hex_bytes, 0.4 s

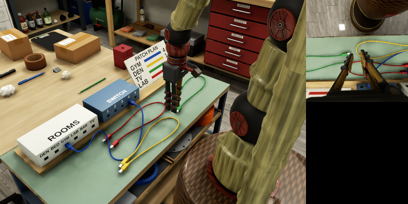R 81 598 781, 0 100 0, -61 0 -79, 25. Base. Camera 670, 0 60 80, 100 0 0

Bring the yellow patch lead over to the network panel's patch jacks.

8638189CC7FF8097FFBEA800800800
